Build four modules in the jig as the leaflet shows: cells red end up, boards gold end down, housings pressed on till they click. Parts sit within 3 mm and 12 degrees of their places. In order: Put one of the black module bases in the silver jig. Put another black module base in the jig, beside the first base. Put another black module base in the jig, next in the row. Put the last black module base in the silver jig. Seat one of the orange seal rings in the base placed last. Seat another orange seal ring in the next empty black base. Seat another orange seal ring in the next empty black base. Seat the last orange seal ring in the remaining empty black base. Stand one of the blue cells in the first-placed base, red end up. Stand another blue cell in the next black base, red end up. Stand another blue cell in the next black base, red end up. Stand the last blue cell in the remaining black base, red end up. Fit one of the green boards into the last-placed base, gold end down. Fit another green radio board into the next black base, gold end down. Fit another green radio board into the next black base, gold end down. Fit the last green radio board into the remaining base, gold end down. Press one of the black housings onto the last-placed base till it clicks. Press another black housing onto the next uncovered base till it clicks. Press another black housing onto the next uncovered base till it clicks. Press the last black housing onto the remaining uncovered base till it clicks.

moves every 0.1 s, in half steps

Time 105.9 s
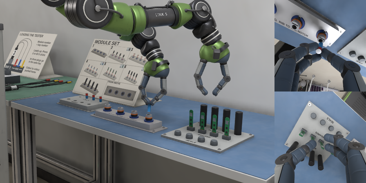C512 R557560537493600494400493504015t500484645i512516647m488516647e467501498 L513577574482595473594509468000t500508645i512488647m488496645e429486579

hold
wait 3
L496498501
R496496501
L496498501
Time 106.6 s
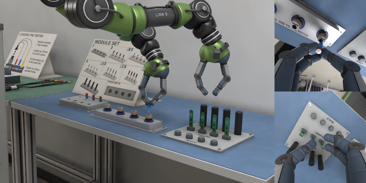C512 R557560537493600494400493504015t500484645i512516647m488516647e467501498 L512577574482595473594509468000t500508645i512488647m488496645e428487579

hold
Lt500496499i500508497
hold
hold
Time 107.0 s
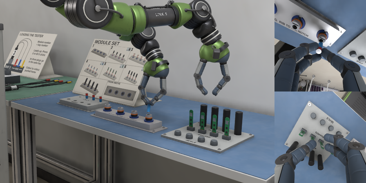C512 R556560537493600494400493504015t500484645i512516647m488516647e467501498 L512577574482595473594509468000t500508645i512488647m488496645e428487579

L497500500504502501500
L499502499510502501500
L497506497513502501500
L497506497
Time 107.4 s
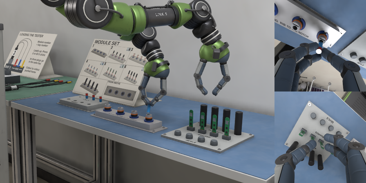C512 R556560537493600494400493504015t500484645i512516647m488516647e467501498 L513578574481596477594511467000t500508646i512488647m488496645e429486578

L497506500
hold
L497502503
L497500503501500499500
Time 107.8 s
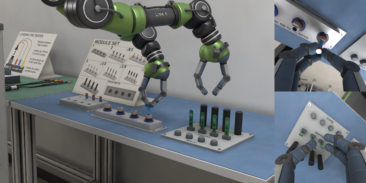C512 R556560537493600494400493504015t500484645i512516647m488516647e467501498 L512579574481596479594512467000t500508646i512488647m488496645e429486578

L496500501506500497500
L496500496511500497500
L494502492520500494500
L493502487525500492500
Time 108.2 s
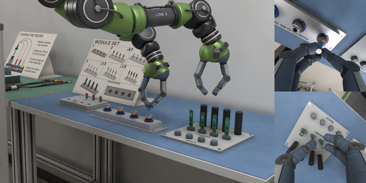C512 R556560537493600494400493504015t500484645i512516647m488516647e467501498 L513579574482597484594512468000t500508646i512488647m488496645e427488577

L492506486530500490500
L493506484530500490500
L493508487527500490500
L496508490521500493500
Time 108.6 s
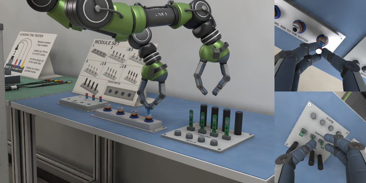C512 R556560537493600494400493504015t500484645i512516647m488516647e467501498 L512580572488599501595512470000t500508646i512488647m488496645e422491572

L496508493514500494500
hold
L496502499
hold
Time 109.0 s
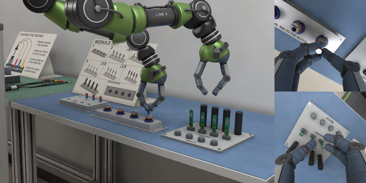C512 R557560537493600494400493504015t500484645i512516647m488516647e467501498 L512582571490599507595512471000t500508646i512488647m488496645e420492570

hold
hold
Lt500497499i500506498
Lt500499500i500502500
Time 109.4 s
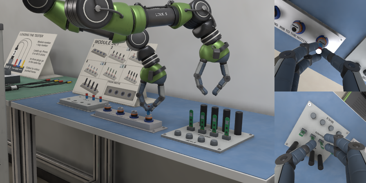C512 R556560537493600494400493504015t500484645i512516647m488516647e467501498 L511582571490599507595512471000t500508646i512488647m488496645e420492570

Lt500501500i500499500m500499500
Lt500502500i500498500m500497500
Lt500504499i500497499m500496500
Lt500506499i500496499m500494500
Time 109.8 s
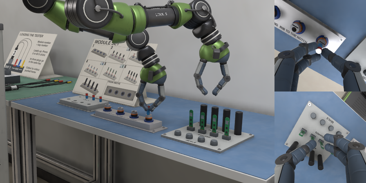C512 R556560537493600494400493504015t500484645i512516647m488516647e467501498 L511582571490599507595512471004t500511646i512486647m488494645e420492570

Lt500507500i500495499m500492501
Li500498500m500492502
hold
Lm500496501
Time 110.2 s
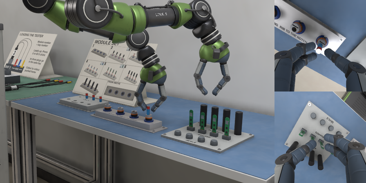C512 R556560537493600494400493504015t500484645i512516647m488516647e467501498 L511582571490599507595512471016t500517646i512483647m488486646e420492570

hold
L497492500
L497484500
L497472500
L494464503t500502500i500499500m500498500
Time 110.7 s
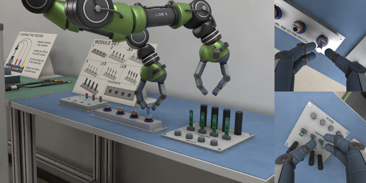C512 R557560537493600494400493504015t500484645i512516647m488516647e467501498 L511580571490599507595512471017t500517646i512483647m488484646e419492570

L483462520
L467466541
L446482571
L431494592499500499500
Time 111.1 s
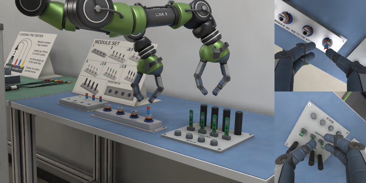C512 R557560537493600494400493504015t500484645i512516647m488516647e467501498 L508574577490599507595511471020t500519646i512482647m488482646e413495572

L419504609
L415508613499502496500
L414510617499500496500
L412510616499500496500
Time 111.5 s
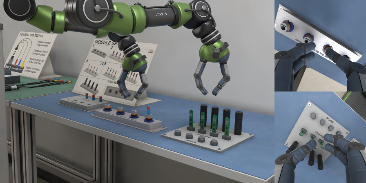C512 R556560537493600494400493504015t500484645i512516647m488516647e467501498 L494576595492600505595509470020t500519646i512482647m488482647e401498575

L414510617499500496500
L412510616499500496500
L414510617499500496500
L415508616497500497500
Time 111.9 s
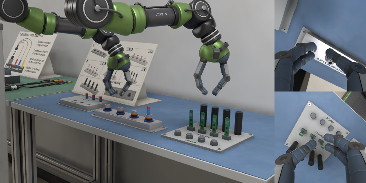C512 R556560537493600494400493504015t500484645i512516647m488516647e467501498 L480577615495600504595506470020t500519646i512482647m488482647e393500577

L415508616497500497500
L412510616497500497500
L412510616499500496500
L414510617499500496500
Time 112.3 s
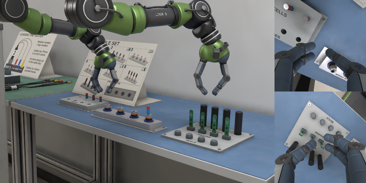C512 R556560537493600494400493504015t500484645i512516647m488516647e467501498 L466579634497600502595503470020t500519646i512482647m488482647e391500581

L415508616
L416508614499500499500
L421510605499500499500
L431512592
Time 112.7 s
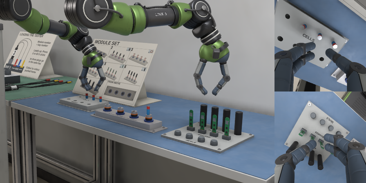C512 R556560537493600494400493504015t500484645i512516647m488516647e467501498 L453581653499600500595501470020t500519646i512482647m488482647e392498589

L450516566
L467518541500500500500
hold
hold
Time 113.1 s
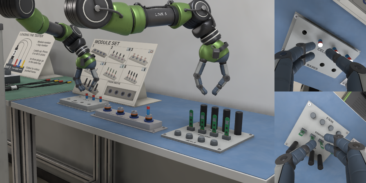C512 R556560537493600494400493504015t500484645i512516647m488516647e467501498 L446584663500600500595500470020t500519646i512482647m488482647e392496596

hold
L499500499
hold
hold
L500506500
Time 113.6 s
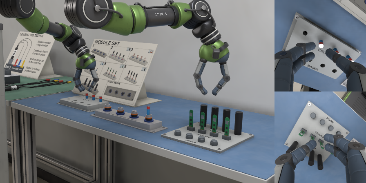C512 R556560537493600494400493504015t500484645i512516647m488516647e467501498 L446584663500600500595500470020t500519646i512482647m488482647e393496596

L501516499
L501526499
L500530497
L499526499
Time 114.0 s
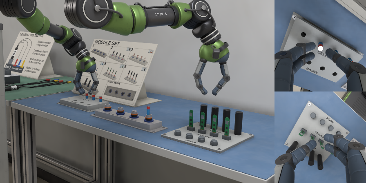C512 R556560537493600494400493504015t500484645i512516647m488516647e467501498 L446588663500600500595500470020t500519646i512482647m488482647e394496598

L499520499501500499500
L499512499
hold
hold
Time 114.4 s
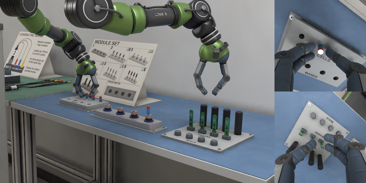C512 R556560537493600494400493504015t500484645i512516647m488516647e467501498 L446591663500600500595500470020t500519646i512482647m488482647e394495599

Lt500499500i500501500m500501500
Lt500495500i500505500m500505500
hold
Lt500495500i500505500m500505500
Lt500495500i500506500m500505500
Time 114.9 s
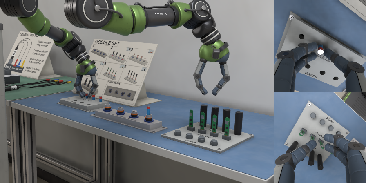C512 R556560537493600494400493504015t500484645i512516647m488516647e467501498 L446591663500600500595500470011t500515646i512487647m488486647e394495599

Lt500495500i500506500m500505500
Lt500495500i500506500m500505500
Lt500499500i500501500m500505500
Li500501499m500505500
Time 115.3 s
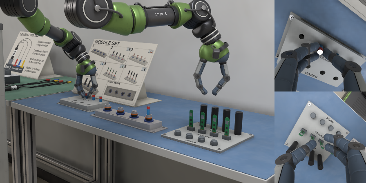C512 R556560537493600494400493504015t500484645i512516647m488516647e467501498 L446591663500600500595500470004t500511646i512490648m488492647e394495599

Lt500496498i500504498m500501499
Lt500493497i500507497m500502498
Lt500492497i500508497m500502498
hold
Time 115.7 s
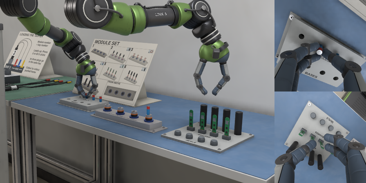C512 R556560537493600494400493504015t500484645i512516647m488516647e467501498 L446591663500600500595500470000t500510645i512490647m488495645e394495599

Lt500494498
Lt500495498
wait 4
L500498497
hold
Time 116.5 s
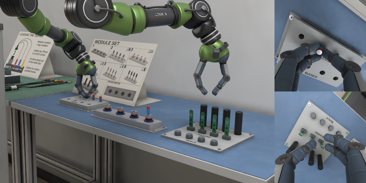C512 R556560537493600494400493504015t500484645i512516647m488516647e467501498 L446591663500600500595500470000t500509645i512490647m488496645e394495599

hold
hold
L499490499
L499478499
L499460499
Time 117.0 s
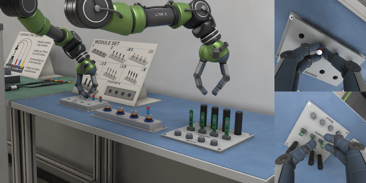C512 R556560537493600494400493504015t500484645i512516647m488516647e467501498 L447589663500600500595500470000t500509645i512490647m488496645e394495598

L500448494
L510444482499500501500
L523448463
L541460436496500501500
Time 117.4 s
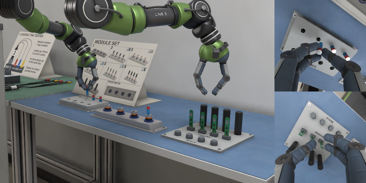C512 R556560537493600494400493504015t500484645i512516647m488516647e467501498 L448581660500600500595500470000t500509645i512490647m488496645e392497593

L558472414494500503500
L569484397490502504500
L575490391489502506500
L576494390487502507500
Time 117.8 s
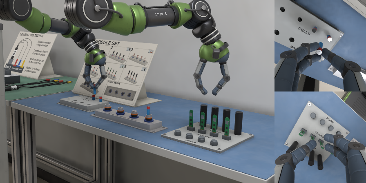C512 R556560537493600494400493504015t500484645i512516647m488516647e467501498 L459577645497600496595501469000t500509645i512490647m488496645e392499587

L575496388486500506500
L575496388484500507500
L575494388484500507500
L576494390484500507500
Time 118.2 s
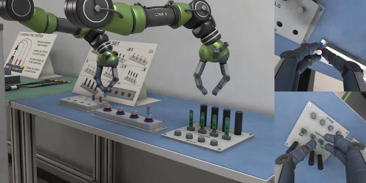C512 R556560537493600494400493504015t500484645i512516647m488516647e467501498 L471577627493599488595503469000t500509645i512490647m488496645e395499584

L576494390484500507500
L576494390484500507500
L576494390484500507500
L575494388484500507500
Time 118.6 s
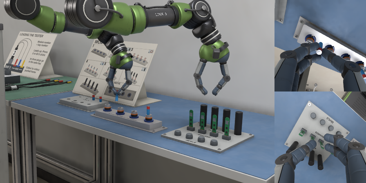C512 R556560537493600494400493504015t500484645i512516647m488516647e467501498 L484576608488597480595505468000t500509645i512490647m488496645e402497583

L574494390486500506500
L568496398487500504500
L557500412492500503500
L540504438493500501500
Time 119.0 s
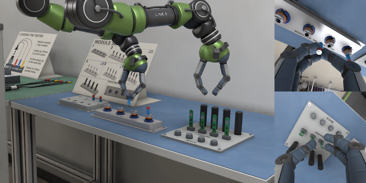C512 R556560537493600494400493504015t500484645i512516647m488516647e467501498 L496576591484595473594507468000t500509645i512490647m488496645e411495582

L524510462
L510510482497500500500
L504506493
hold
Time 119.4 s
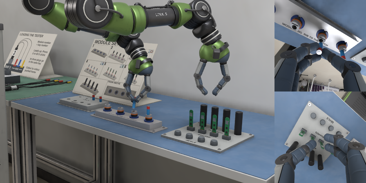C512 R556560537493600494400493504015t500484645i512516647m488516647e467501498 L499577586483594471594507468000t500509645i512490647m488496645e415493582

hold
hold
L497500500503500500500
L497504500508502500500
L497506500508502500500
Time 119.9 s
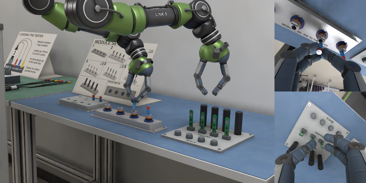C512 R556560537493600494400493504015t500484645i512516647m488516647e467501498 L500578586483595473594507467000t500509645i512490647m488496645e415493581

L497508497i500509497
L497506500503500500500
hold
L497502503
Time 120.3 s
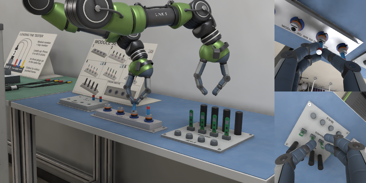C512 R556560537493600494400493504015t500484645i512516647m488516647e467501498 L500579586483595475594508467000t500509645i512490647m488496645e415493581

L497500503503500500500
L499500501507500499500
L497500497511500497500
L494502492518500493500
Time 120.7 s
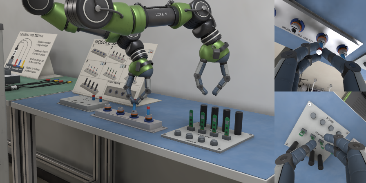C512 R556560537493600494400493504015t500484645i512516647m488516647e467501498 L500580586483596478594509467000t500509645i512490647m488496645e415494580

L493504487525500492500
L493504484530500490500
L493506484531500489500
L494506486527500490500
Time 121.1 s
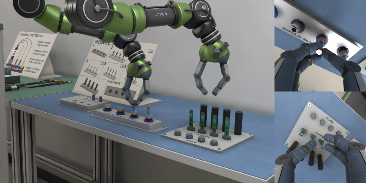C512 R556560537493600494400493504015t500484645i512516647m488516647e467501498 L499580584488599493595509469000t500509645i512490647m488496645e408496576

L496508490521500493500
L497508494514500494500
L497506497
hold
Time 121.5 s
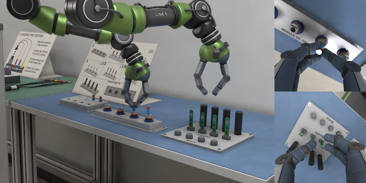C512 R556560537493600494400493504015t500484645i512516647m488516647e467501498 L499582583492600503595509470000t500509645i512490647m488496645e405497574

hold
hold
Lt500497499i500506497
Lt500499500i500502500
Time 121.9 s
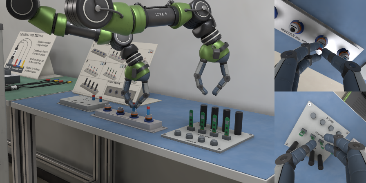C512 R556560537493600494400493504015t500484645i512516647m488516647e467501498 L499582583492600503595509470000t500509645i512490647m488496645e405497574

Lt500501500i500499500m500499500
Lt500503500i500498500m500497500
Lt500504499i500497499m500496500
Lt500506499i500494499m500493500
